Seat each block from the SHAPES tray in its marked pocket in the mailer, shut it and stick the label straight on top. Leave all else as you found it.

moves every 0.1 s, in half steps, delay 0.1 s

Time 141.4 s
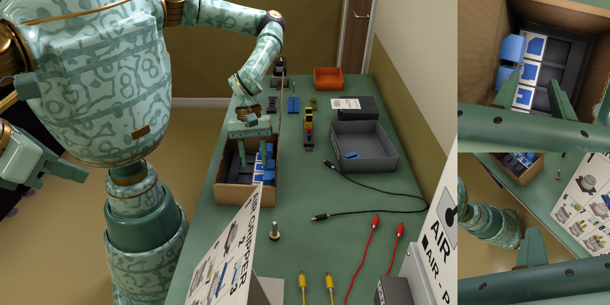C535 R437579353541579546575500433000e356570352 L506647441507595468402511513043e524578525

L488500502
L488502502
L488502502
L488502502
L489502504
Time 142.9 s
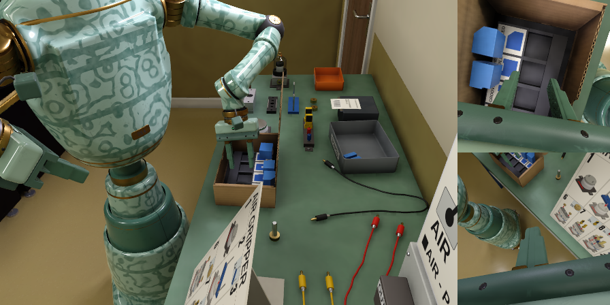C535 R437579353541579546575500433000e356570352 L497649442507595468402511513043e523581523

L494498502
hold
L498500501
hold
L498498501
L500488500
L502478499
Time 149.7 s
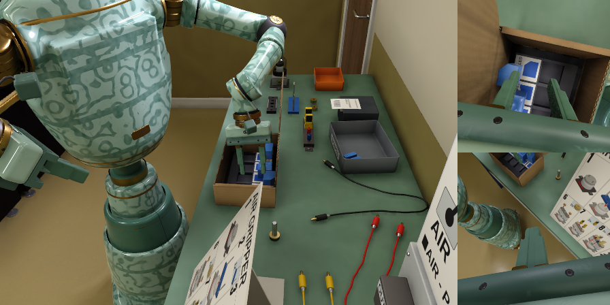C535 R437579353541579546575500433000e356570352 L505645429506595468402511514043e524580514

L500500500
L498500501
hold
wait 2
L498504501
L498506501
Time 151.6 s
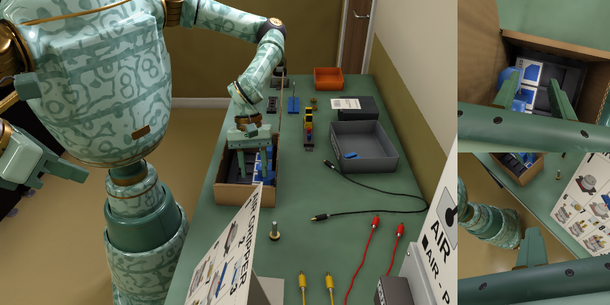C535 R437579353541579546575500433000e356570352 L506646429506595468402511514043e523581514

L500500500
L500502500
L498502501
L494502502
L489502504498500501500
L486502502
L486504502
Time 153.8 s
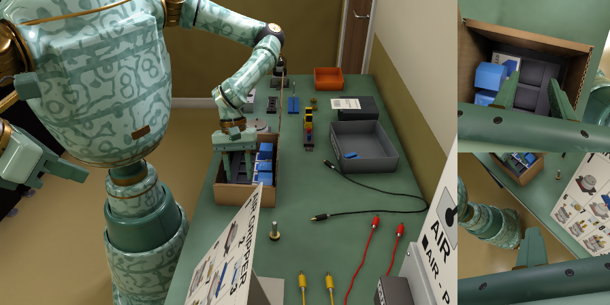C535 R437579353541579546575500433000e356570352 L496649430506594467402511514043e522584512

hold
L501486502
L502476501500500500506
L515478500
L525488499500500500514
L531498499
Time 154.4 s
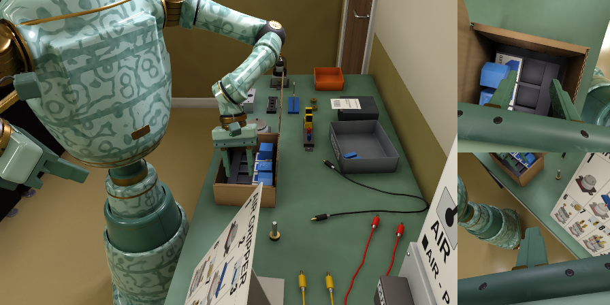C535 R437579353541579546575500433000e356570352 L497646430506594467402511514049e523582513

L530504497500500500510
L529504497
L525506499
L516506499
L508508500
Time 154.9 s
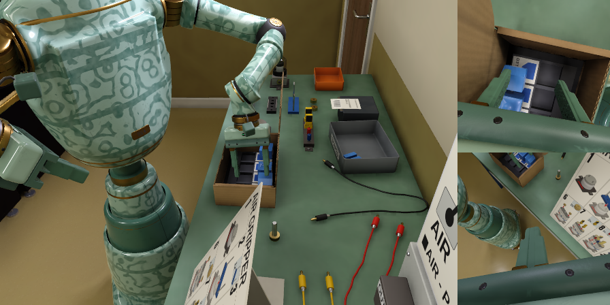C535 R437579353541579546575500433000e356570352 L505646429506594467402511514067e523581515

L502508501
L500508500500498500503
L500506500
L498504501
L496502501
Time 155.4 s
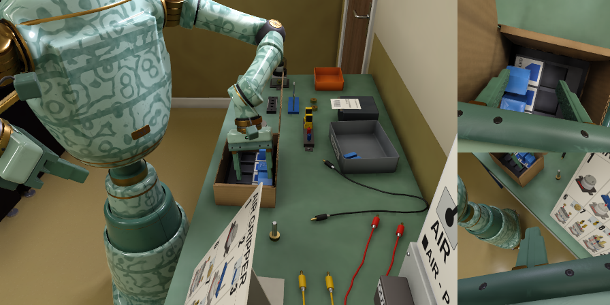C535 R437579353541579546575500433000e356570352 L506649429506594467401511513070e523582515

L494502502
L489502504
L484502503
L482502503
L480502504
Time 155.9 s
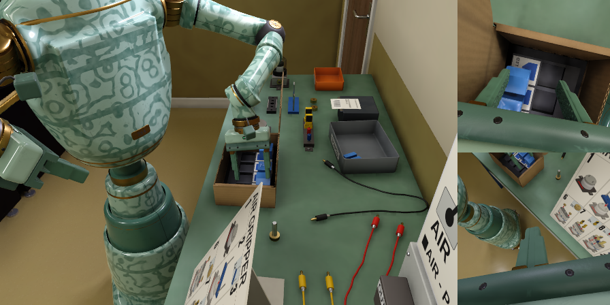C535 R437579353541579546575500433000e356570352 L504649430507594467402512513070e523583514

L482502503
L482500503
L486500502
L492500500
L496496501
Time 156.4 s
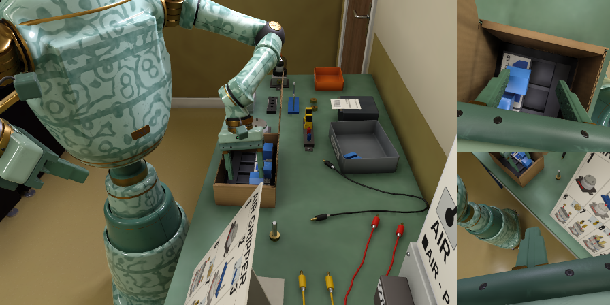C535 R437579353541579546575500433000e356570352 L500649430507594467402512513070e522583514

L501490502
L509488501500502506500
L515490502500502513500
L520494502500500515500
L520494502500500515500
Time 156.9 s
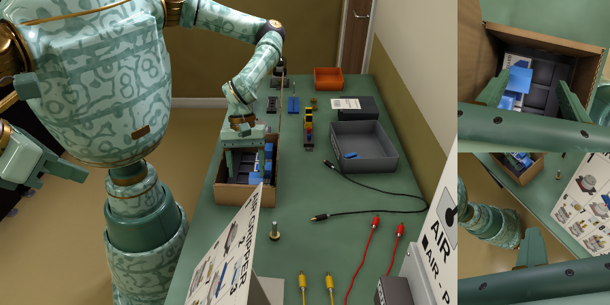C535 R437579353541579546575500433000e356570352 L501647430502595467401507514070e523582515

L511494503499500509500
hold
hold
hold
L500512500
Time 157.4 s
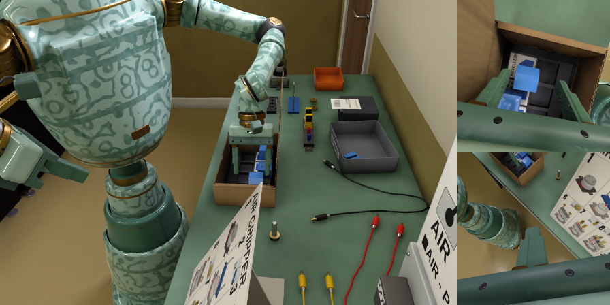C535 R437579353541579546575500433000e356570352 L504646431496594467401501514070e523582518

L498524501
L499528502
L499524502
L498514501
hold
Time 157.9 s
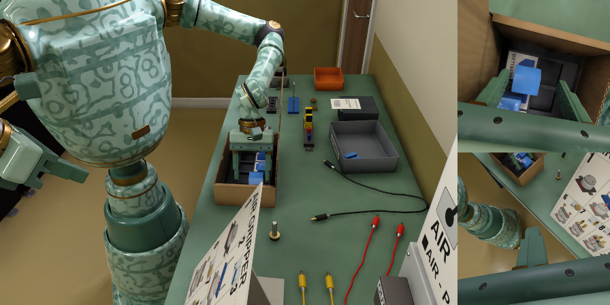C535 R437579353541579546575500433000e356570352 L504651431496594467401501514070e522584518

hold
L500498500501500502482
hold
L500500500500500500500
hold
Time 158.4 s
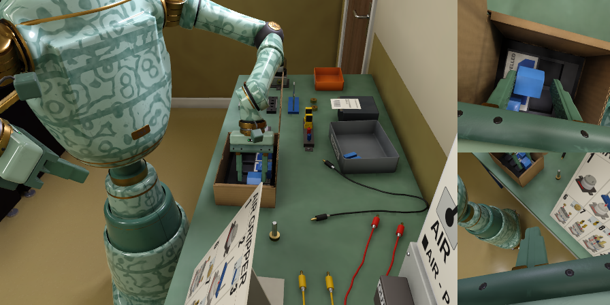C535 R437579353541579546575500433000e356570352 L504652431495594467401500514052e522585517

hold
L499498502500500500477
hold
hold
hold
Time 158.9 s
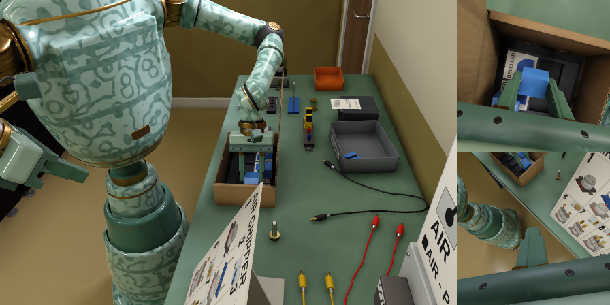C535 R437579353541579546575500433000e356570352 L504652431496594467401500514037e522585518

hold
L500498500500500500490
hold
L496490499
L491482497
L483486493
L476496491
L472500490
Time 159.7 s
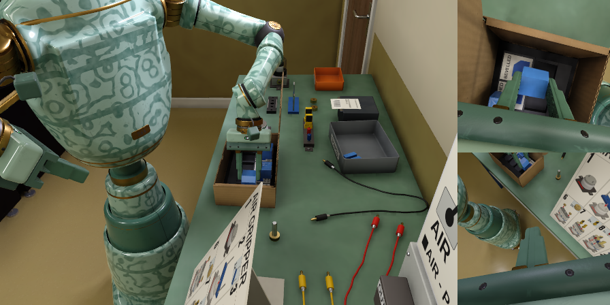C535 R437579353541579546575500433000e356570352 L501650430496594467401500513037e522584517

L474500491
L484500495
L493500498
hold
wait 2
L501504502
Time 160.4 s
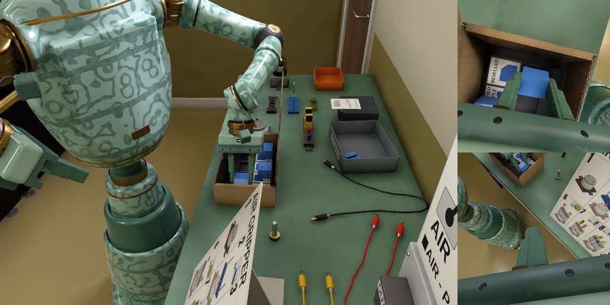C535 R437579353541579546575500433000e356570352 L497650428496594467401500514037e522585513

L501508502
L498510501
L498510501
L500508500
L500508500
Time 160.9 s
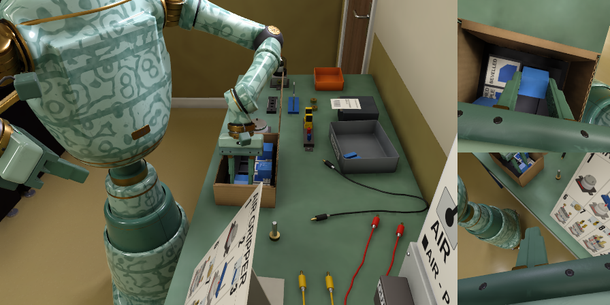C535 R437579353541579546575500433000e356570352 L497652428496594467401500513037e521586513

L498508501
L498508501
L500508500
L500508500
L500508500
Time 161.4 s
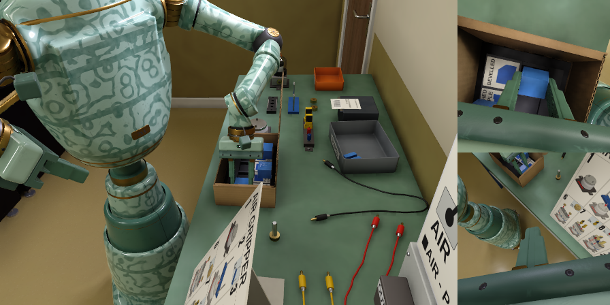C535 R437579353541579546575500433000e356570352 L497655428496594467401500514037e520588513

L500500500
hold
hold
hold
L499500502
hold
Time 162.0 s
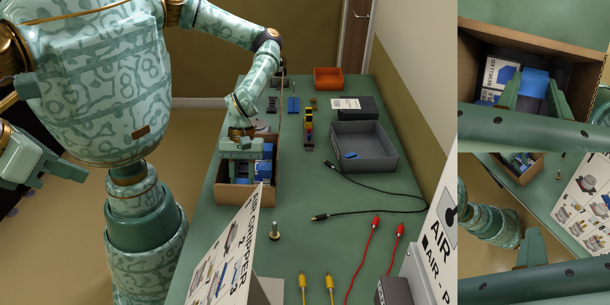C535 R437579353541579546575500433000e356570352 L497655428496594467401500514037e520588513

L501500502500500500517
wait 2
L498498501
hold
L500484500
L500462500
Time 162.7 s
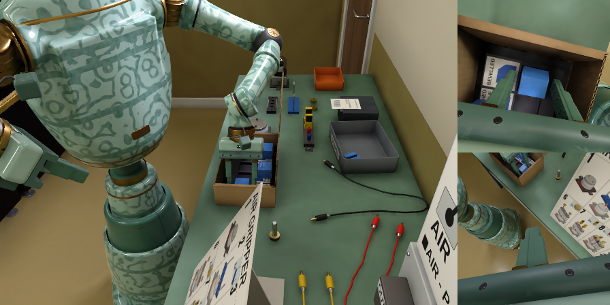C535 R437579353541579546575500433000e356570352 L497655428496594467401500514054e520588513

L504452507499500498500
L511456515500500494503
L523474528501500489500
L533494540502500487511
L534504542501500489500
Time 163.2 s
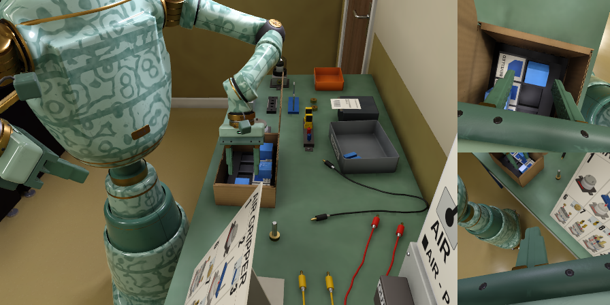C535 R437579353541579546575500433000e356570352 L500645431500594467401505513057e523582517

L529506539500500492505
L522508531
L517510522501500498500
L510510512
L504510505
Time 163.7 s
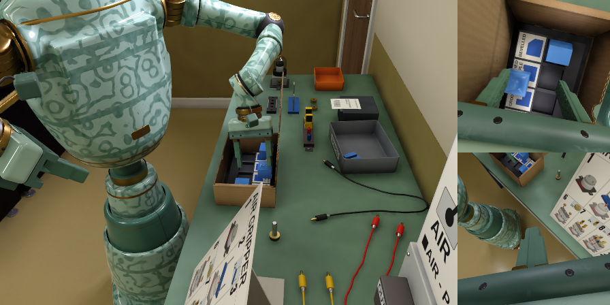C535 R437579353541579546575500433000e356570352 L507647440506594468402511514070e523580526

L501508502
L498506501
L496502501
L494502502
L492502500
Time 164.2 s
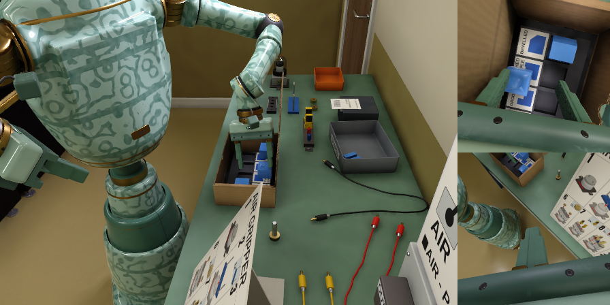C535 R437579353541579546575500433000e356570352 L507649441507594468402511514070e523581526

L486502502
L484502503
L482502503
L484502503
L484502503
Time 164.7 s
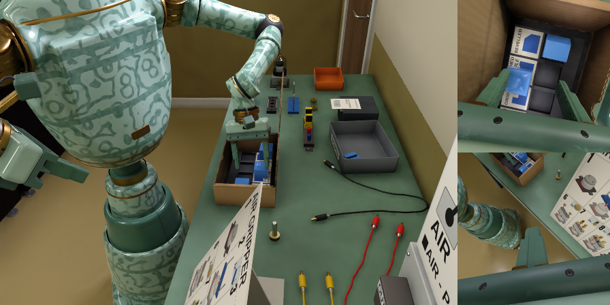C535 R437579353541579546575500433000e356570352 L504649441507594468402512514070e523581526

L487502504
L490502503
L494496502
L496490501
L505488503499500504500
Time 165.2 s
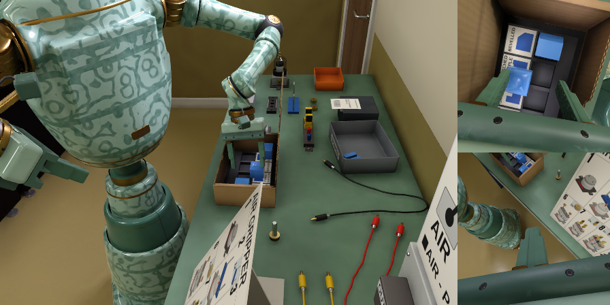C535 R437579353541579546575500433000e356570352 L502648442507594468402511514070e523582526

L512490505499500511500
L516492505500500515500
L516494505500500515500
L512496505499500511500
L504496501
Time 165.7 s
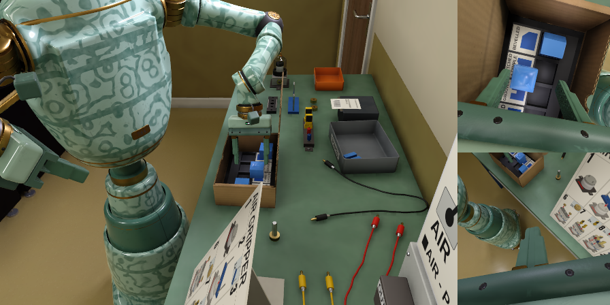C535 R437579353541579546575500433000e356570352 L505646443498595468401502514070e523580529

hold
hold
L500512500
L500522500
L500528500
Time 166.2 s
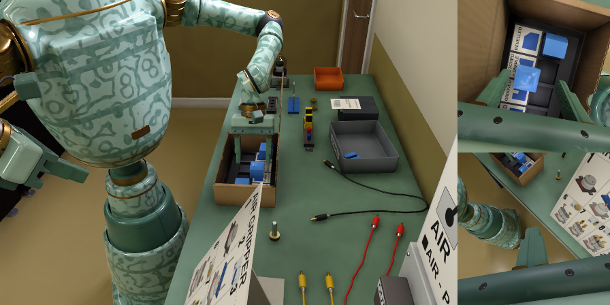C535 R437579353541579546575500433000e356570352 L505647443496594467401500514070e523580530

L500526500
L500514500
L498504501
hold
L498500501500500500482
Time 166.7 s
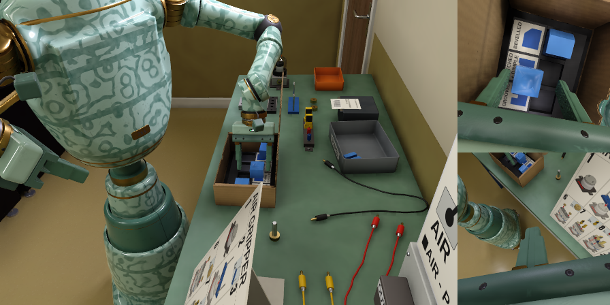C535 R437579353541579546575500433000e356570352 L506652443496594467401500514070e522582529

hold
hold
L500498500
L500498500500500500477
hold
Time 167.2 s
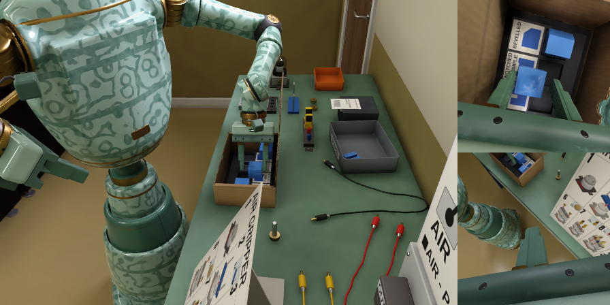C535 R437579353541579546575500433000e356570352 L505652443496594467401500514052e522582529

hold
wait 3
L498494501
L496486499
L488484495
L479492492
